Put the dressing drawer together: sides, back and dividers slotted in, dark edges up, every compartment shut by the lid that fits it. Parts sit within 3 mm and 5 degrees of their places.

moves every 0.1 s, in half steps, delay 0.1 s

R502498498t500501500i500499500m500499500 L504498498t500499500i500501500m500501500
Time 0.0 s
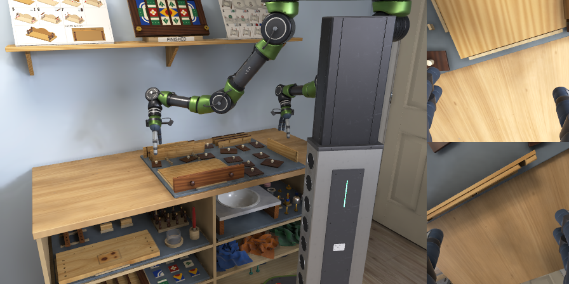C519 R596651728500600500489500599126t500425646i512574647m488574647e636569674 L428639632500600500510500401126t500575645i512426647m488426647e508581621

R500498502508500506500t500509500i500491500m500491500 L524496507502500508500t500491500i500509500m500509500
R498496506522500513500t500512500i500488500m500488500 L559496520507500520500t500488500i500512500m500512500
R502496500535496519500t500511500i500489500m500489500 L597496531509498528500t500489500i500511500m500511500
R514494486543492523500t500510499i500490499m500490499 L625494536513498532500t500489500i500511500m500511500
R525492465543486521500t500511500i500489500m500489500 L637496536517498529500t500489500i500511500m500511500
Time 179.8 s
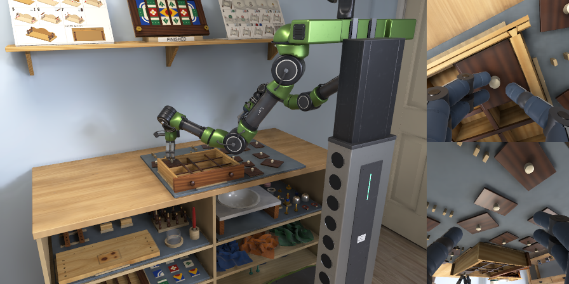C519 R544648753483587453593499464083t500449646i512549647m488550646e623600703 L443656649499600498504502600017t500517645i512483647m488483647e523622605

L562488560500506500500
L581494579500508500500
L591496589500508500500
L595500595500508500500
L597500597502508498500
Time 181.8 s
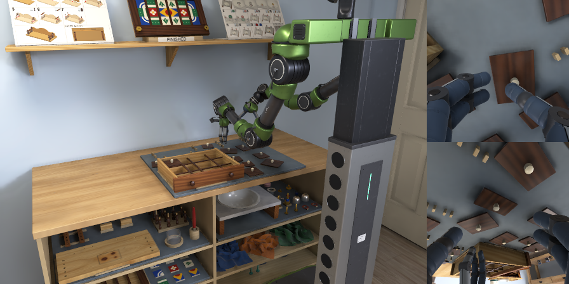C519 R544648753483587453593499464083t500449646i512549647m488550646e623600703 L512660719500600499526501597017t500517645i512483647m488483647e549625630

hold
hold
hold
L502498498
hold
hold
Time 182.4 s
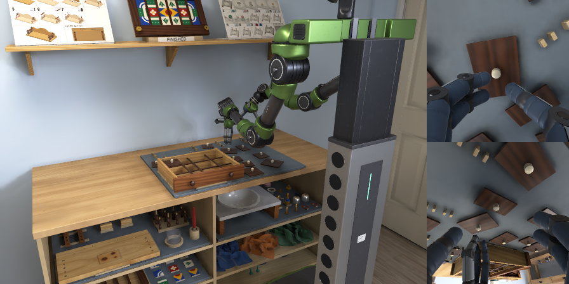C519 R544648753483587453593499464083t500449646i512549647m488550646e623600703 L516662723500600500527500596017t500517645i512483647m488483647e550625631

hold
L500498498
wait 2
L498528498500502500500
L498556498t500497500i500504500m500504500
L498568498t500496500i500505500m500505500
L500558498t500496500i500505500m500505500
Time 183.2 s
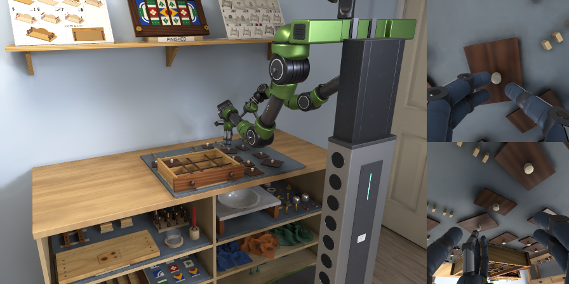C519 R544648753483587453593499464083t500449646i512549647m488550646e623600703 L515669723500600500527500596013t500515645i512485647m488486647e550625630

L502534498t500496500i500505500m500505500
L502516498t500496500i500505500m500505500
Lt500496500i500505500m500505500
L502498498t500501500i500505500m500501500
L502472498t500498499i500502499m500502499
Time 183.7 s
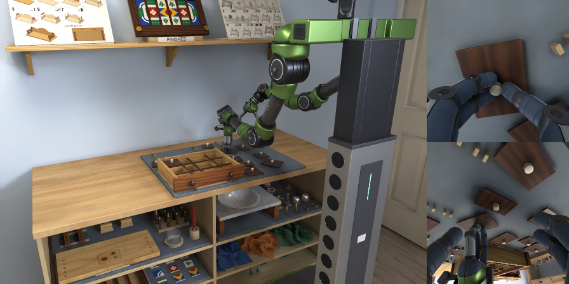C519 R544648753483587453593499464083t500449646i512549647m488550646e623600703 L515673723500600500527500596005t500513646i512491647m488490647e550625630

L500444494t500495498i500503498m500504498
L492426486500498500500t500493497
L483424471500494500500i500503498
L468426449500488500500t500495498
L454428429500482500500i500504499m500504499
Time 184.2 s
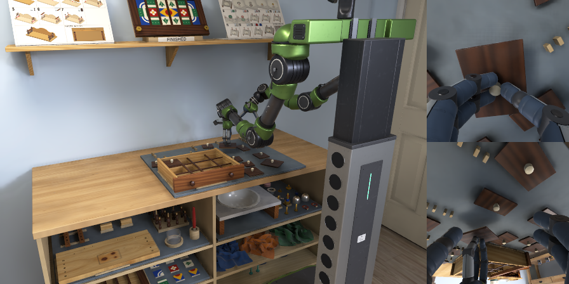C519 R544648753482587453593499464083t500449646i512549647m488550646e623600703 L512661720500600500525500597003t500511645i512491646m488491647e549626629

L445440418500480500500
L441458414500478500500
L437478406498478500500
L431488398498474500500
L426496390498474500500
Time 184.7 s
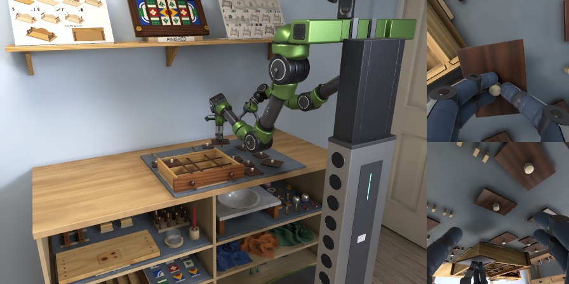C519 R544648753483587453593499464083t500449646i512549647m488550646e623600703 L500653702500600500509500600003t500511645i512491647m488491647e547629620

L426498388500472500500
L426498388500472500500
L426498390500472500500
L429500394498474502500
L433502398498476502500
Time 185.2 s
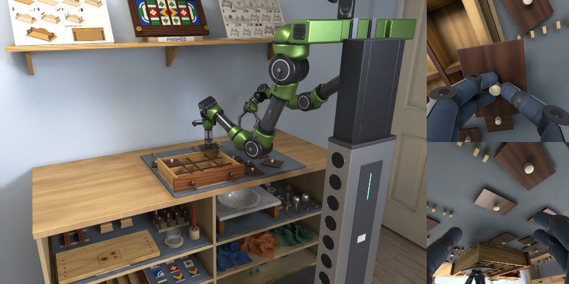C519 R544648753483587453593499464083t500449646i512549647m488550646e623600703 L484653679500600501490499599003t500511645i512491647m488491647e546632610

L441508410498478502500
L451512424498482500500
L468510449500488500500
hold
L498500490
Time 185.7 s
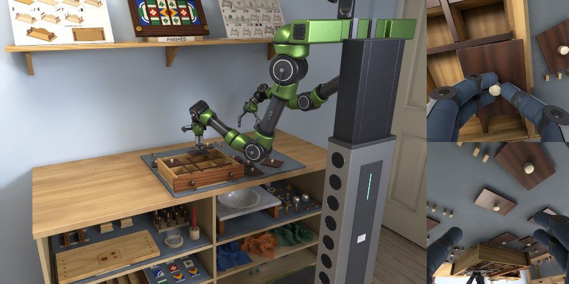C519 R544648753483587453593499464083t500449646i512549647m488550646e623600703 L474655665500600500478500598003t500511645i512491647m488491647e546632605

hold
hold
L506504498494496500500
L508510498488494500500
L508520498
L504524498
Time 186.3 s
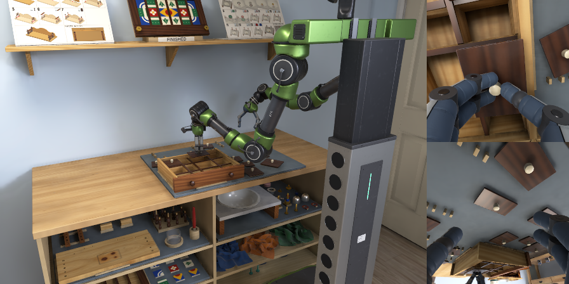C519 R544648753483587453593499464083t500449646i512549647m488550646e623600703 L475656665500600497476503597003t500511645i512491647m488491647e546632606

L502528500
L502526500t500497499i500503498
Lt500499500i500501500m500501500
Lt500501500i500499500m500499500
Lt500502500i500498500m500498500
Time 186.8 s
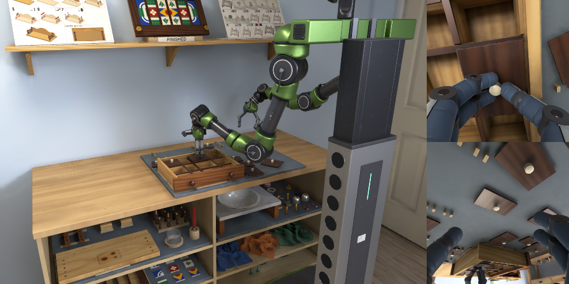C519 R544648753483587453593499464083t500449646i512549647m488550646e623600703 L475661665500600495476505597004t500511645i512491647m488490647e547633605

Lt500504500i500496500m500496500
Lt500505500i500495500m500495500
Lt500506500i500493500m500493499
Lt500506501i500495500m500496500
Lt500506501i500497500m500498500
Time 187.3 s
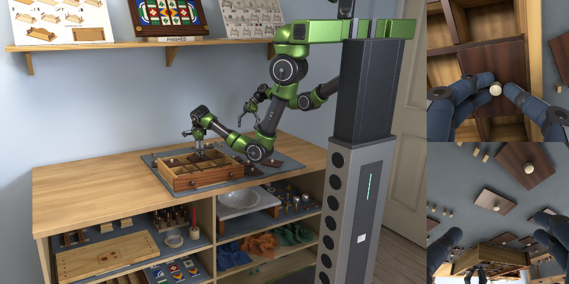C519 R544648753483587453593499464083t500449646i512549647m488550646e623600703 L475661665500600495476505597015t500517645i512485647m488485647e547633605

hold
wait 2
L502496500
L504478500
L506460502
L512456504500502500500t500497500
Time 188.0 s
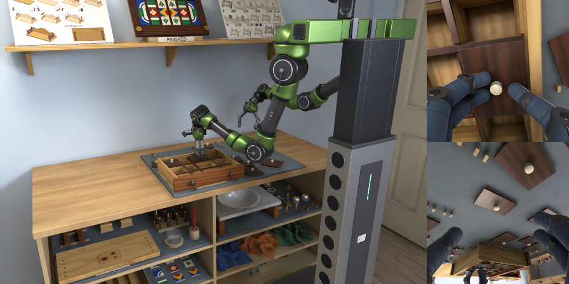C519 R544648753483587453593499464083t500449646i512549647m488550646e623599703 L475660665500600495475505597021t500521646i512483647m488483647e547633606

L524466509500504500500
L551480520500510500500
L579488535500514500500t500498500
L604496547502518500500
L618498552502520500500
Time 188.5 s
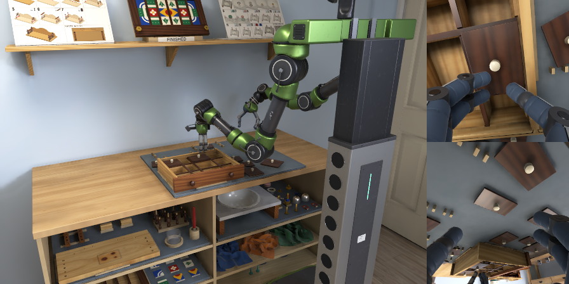C519 R544648753483587453593499464083t500449646i512549647m488550646e623600703 L486654670500600495482505598018t500518646i512483647m488483647e551633606

L624502554502522500500
L624502556502524500500
L624504556502524498500
L624506556502522498500
L622508556502522498500
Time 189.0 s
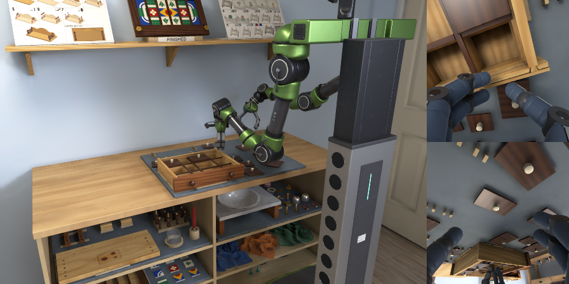C519 R544648753483587453593499464083t500449646i512549647m488550646e623599703 L511655682499600496498504600017t500518646i512483647m488483647e560635604

L622512554504522498500
L622514554504522498500
L622514554504522498500
L622514554502522500500
L618514554502522500500
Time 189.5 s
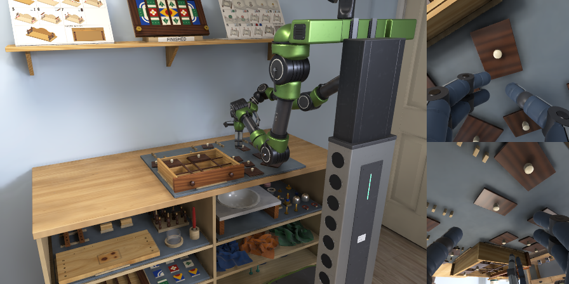C519 R544648753483587453593499464083t500449646i512549647m488550646e623599703 L533658692499600498512502599017t500518646i512483647m488483647e565636604

L614514552502520498500
L608514549502520498500
L599520543502518498500
L585522537502516498500
L559518524
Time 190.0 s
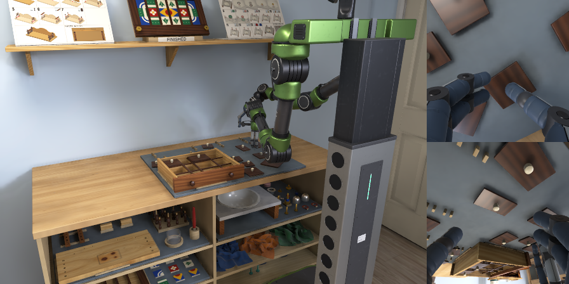C519 R544648753483587453593499464083t500449646i512549647m488550646e623599703 L555661703499600499526502596017t500518646i512483647m488483647e568636607

hold
hold
L502498500502500500500
L500498498
hold
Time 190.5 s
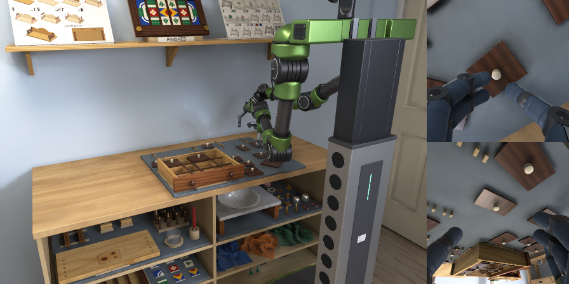C519 R544648753483587453593499464083t500449646i512549647m488550646e623600703 L561663705499600499529501596017t500518646i512483647m488483647e569635608

L500514498
L500542498
L500560498t500494500i500505500m500506500
L500560498
L500542498502500500500t500494500i500506500m500506500
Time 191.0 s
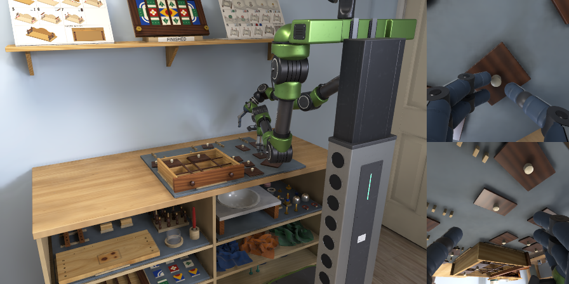C519 R544648753483587453593499464083t500449646i512549647m488550646e623600703 L560672705499600499529501596009t500513646i512487647m488488647e569636606

L502524498t500494500i500506500m500506500
L502510498t500499500i500506500m500506500
Li500506500m500501500
L500488498t500498499i500502499m500502499
L498460498t500493497i500503498m500504498
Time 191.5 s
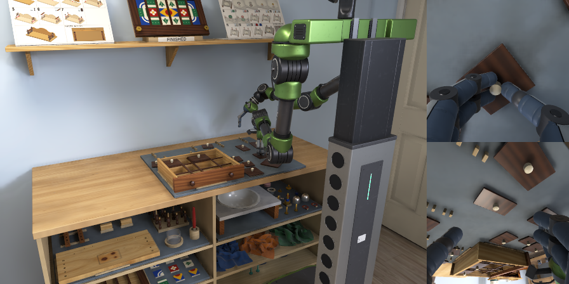C519 R544648753483587453593499464083t500449646i512549647m488550646e623599703 L560673705500600500529500596005t500512646i512491648m488490647e569636605

L490440494t500491497i500504498m500505498
L480438489
L455450475i500505498
L423458462t500494498m500506498
L394462449
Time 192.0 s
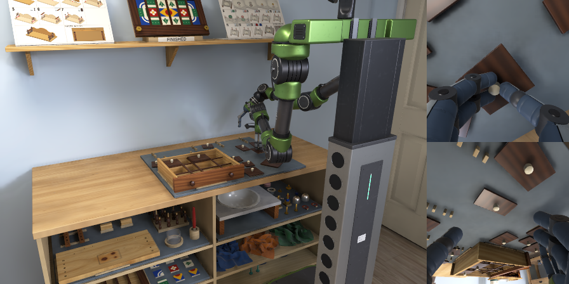C519 R544648753482587453593499464083t500449646i512549647m488550646e623600703 L554663702500600500529500596002t500510646i512490647m488491647e568636606

L378464442
L374464440
L374464440
L374466440
L374468440
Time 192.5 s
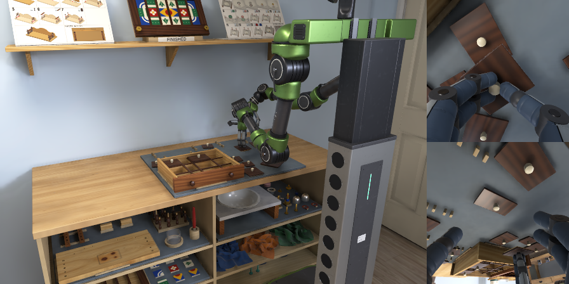C519 R544648753482587453593499464083t500449646i512549647m488550646e623599703 L529656691500600501529499596002t500510646i512490647m488491647e562636605

L374474440
L372482440
L378490442
L388498446
L410504455
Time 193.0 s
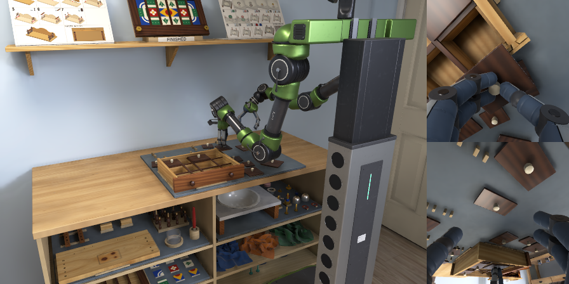C519 R544648753483587453593499464083t500449646i512549647m488550646e623600703 L503652679500600501529499596002t500510646i512490647m488491647e553634607

L437514468
L465516481
hold
hold
hold
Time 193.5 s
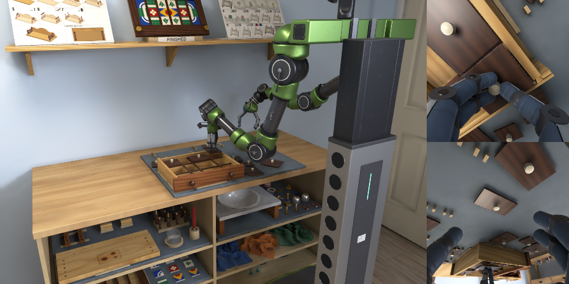C519 R544648753483587453593499464083t500449646i512549647m488550646e623600703 L494655675500600500529500596002t500510646i512490647m488491647e550633607

hold
L502504500498498500500
L504510500496498500500
L504520500
L504526500
L504528500
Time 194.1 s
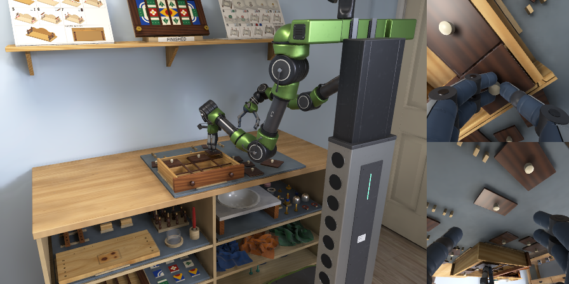C519 R544648753483587453593499464083t500449646i512549647m488550646e623600703 L494658675500600498528502596002t500510646i512490647m488491647e551633607

L504526500t500496498i500504498m500504498
Lt500499499i500501499m500501499
L502508500t500501500i500499500m500499500
Lt500502500i500498500m500498500
Lt500503500i500496500m500497500
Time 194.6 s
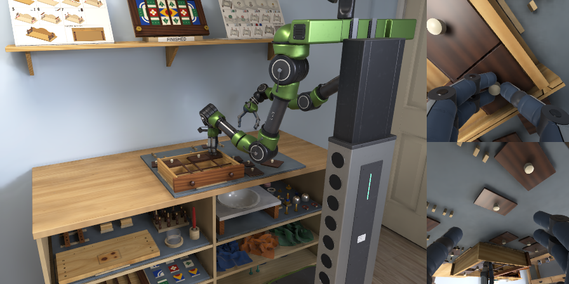C519 R544648753483587453593499464083t500449646i512549647m488550646e623600703 L495661675500600498529502596005t500511645i512489647m488489647e552634606

Lt500505500i500495500m500495500
Lt500508500i500493500m500493500
Lt500508501i500495500m500493500
Li500498500
Lt500505501m500499500
hold
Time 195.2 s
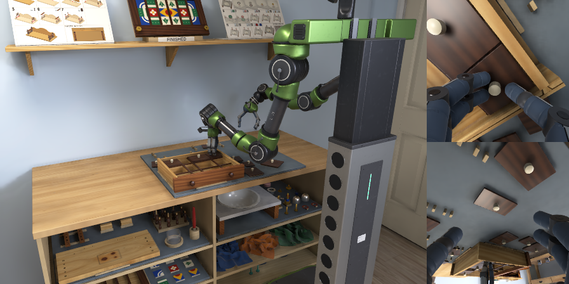C519 R544648753483587453593499464083t500449646i512549647m488550646e623599703 L494661675500600498529502596020t500519646i512483647m488482647e552634606

Lt500503500m500502500
L502496500
L504478500
L508458500
L516454499500502500500t500498500
L530464499500506500500t500497500
L564480500500512500500
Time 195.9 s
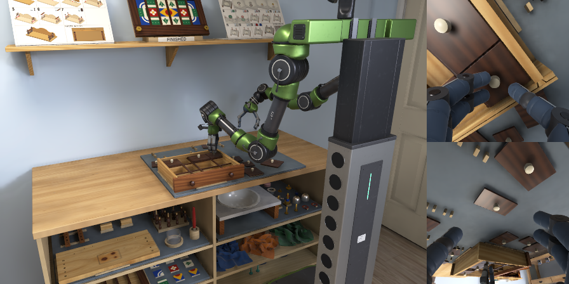C519 R544648753483587453593499464083t500449646i512549647m488550646e623600703 L496656676500600498529502596020t500520645i512483647m488483647e551633607

L600490501500518500500
L628498502500522500500
L640504501500524500500
L642510501502524500500
L642514501502524500500
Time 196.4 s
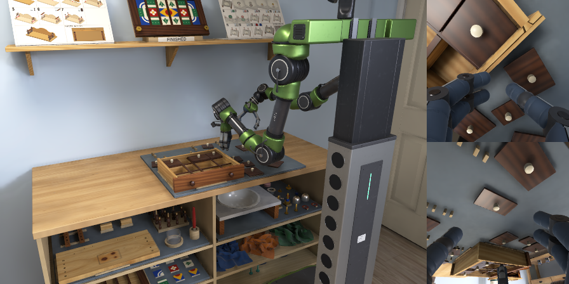C519 R544648753483587453593499464083t500449646i512549647m488550646e623600703 L517655676499600498542502591018t500518645i512483647m488483647e562636600

L642514501502524498500
L642514501500524498500
L642514501500524498500
L640516501500524498500
L636516502502524498500
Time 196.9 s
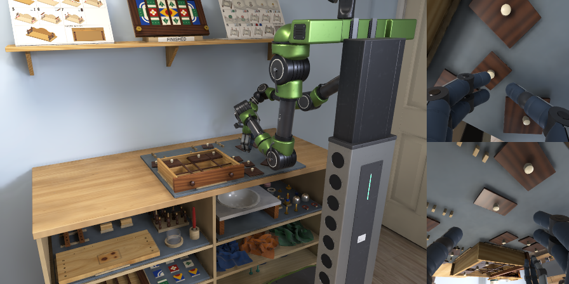C519 R544648753483587453593499464083t500449646i512549647m488550646e623599703 L546658677499600499556502583018t500518645i512483647m488483647e571637591

L630516502502524498500
L616520500502520498500
L600522501500518498500
L568518500
hold
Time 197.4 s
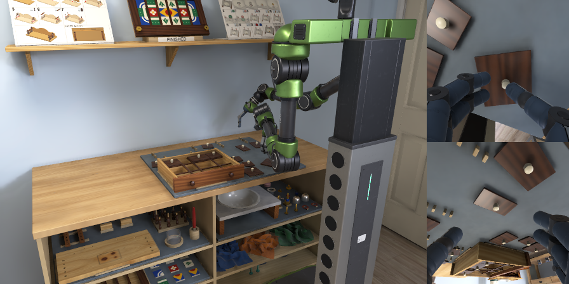C519 R544648753483587453593499464083t500449646i512549647m488550646e622599703 L570662677499600499568501573018t500518645i512483647m488483647e572637585

hold
hold
hold
L502528498502502500500
L502556498t500496500i500505500m500505500
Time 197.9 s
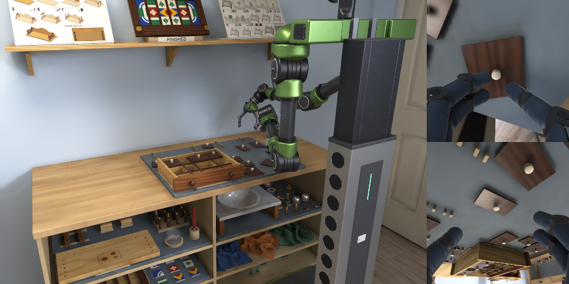C519 R544648753483587453593499464083t500449646i512549647m488550646e623599703 L573665678500600500570500572018t500518645i512483647m488483647e572637585

L502566496t500495500i500506500m500506500
L502556498t500495500m500506500
L502534498t500495500i500506500m500506500
Lt500495500i500506500m500506500
Lt500495500i500506500m500506500
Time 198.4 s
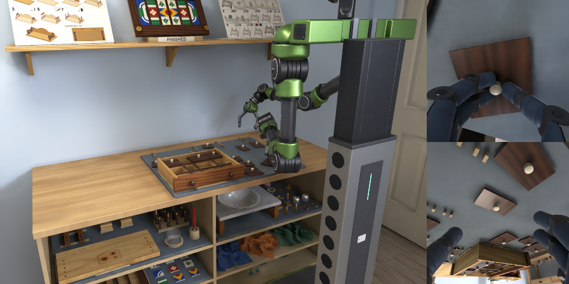C519 R544648753483587453593499464083t500449646i512549647m488550646e623599703 L573673677499600500570500572004t500512646i512490647m488491647e573637581

L500500498t500498499i500502499m500502499
L498480498t500495497i500504497m500504497
L494456496500498498500
L482444491500494500500t500493497i500506498m500506498
L463446485500486500500m500505499
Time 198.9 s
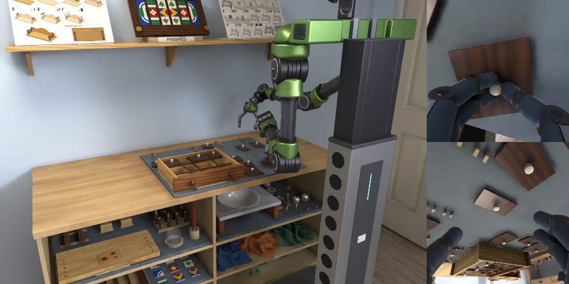C519 R544648753483587453593499464083t500449646i512549647m488550646e623599703 L572668677500600500569500572003t500511645i512491646m488492646e573637582

L433452474500476500500
L407452465500468500500
L387452458500464500500
L380452454500460500500
L378454452500460502500
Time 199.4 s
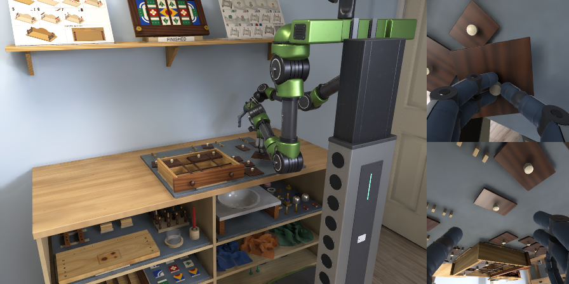C519 R544648753482587453593499464083t500449646i512549647m488550646e623599703 L551658670501600501550499587002t500511645i512491647m488492647e574637582

L376456452500460502500
L374466452498460502500
L372478452498458502500
L370488452498456502500
L368494452500456502500
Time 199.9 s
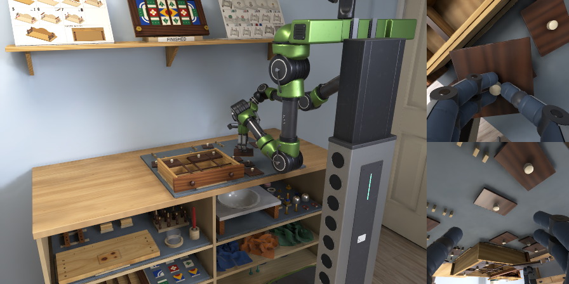C519 R544648753482587453593499464083t500449646i512549647m488550646e623599703 L528652661501600501526499597002t500511645i512491647m488492647e574637587

L366496450500456502500
L368496450500456502500
L368498450498456500500
L370498452498458500500
L380502456498462502500
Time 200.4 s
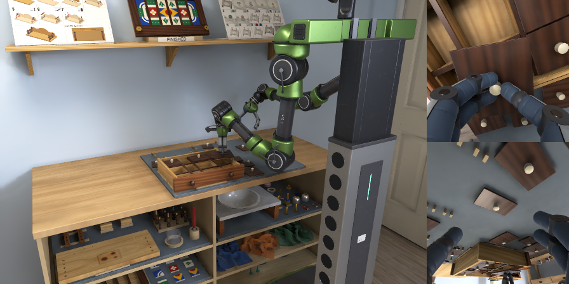C519 R544648753483587453593499464083t500449646i512549647m488550646e623599703 L498652651501600501492500600002t500511645i512491647m488492647e566637593

L397506461500466502500
L425512472500474502500
L453516482500482502500
L478514491
hold
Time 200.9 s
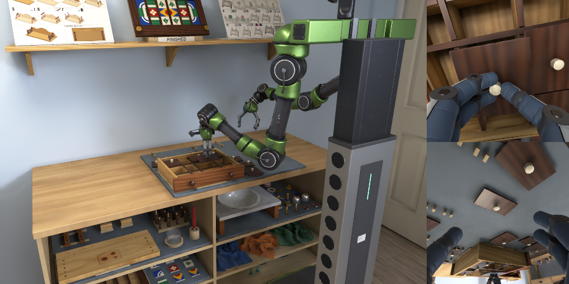C519 R544648753483587453593499464083t500449646i512549647m488550646e623599703 L485655646500600501478499597002t500511645i512491647m488492647e559636595

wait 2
L502498498
hold
L504500498496500500500
L504506500492500500500
L504512500490500500500
L504520500492500500500
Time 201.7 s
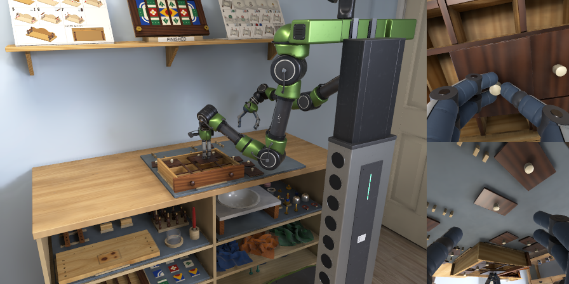C519 R544648753483587453593499464083t500449646i512549647m488550646e623599703 L485656646500600498477502597002t500511645i512491647m488492647e559636595

L504526500
L504528500
L502522498t500497499i500503499m500503499
L502512498t500499500i500501500m500501500
Lt500502500i500498500m500498500
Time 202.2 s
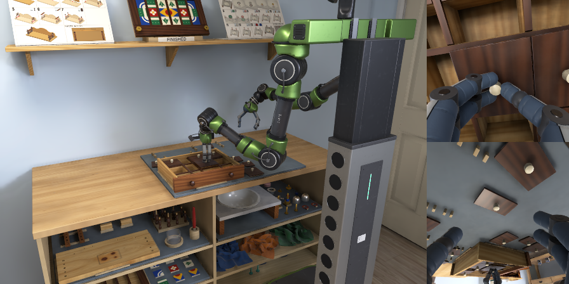C519 R544648753483587453593499464083t500449646i512549647m488550646e623599703 L485661646500600495477505597003t500511645i512491647m488492647e561637595

Lt500503500i500497500m500497500
Lt500504500i500496500m500496500
Lt500507500i500492500m500492500
Lt500507500i500493499m500493499
Lt500507500i500496499m500495499
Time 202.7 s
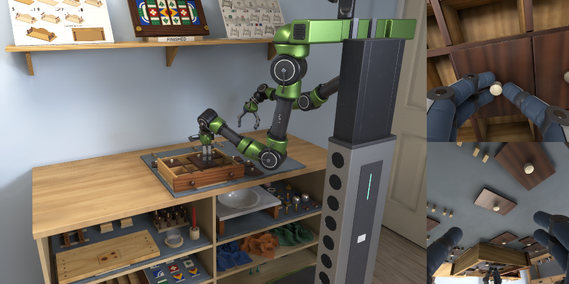C519 R544648753483587453593499464083t500449646i512549647m488550646e623599703 L485661646500600495477504597015t500517645i512484647m488485647e561637595

Lt500506501m500498500
hold
hold
Lm500501500
L502488502t500497500i500503500m500503499
L500466504t500496500
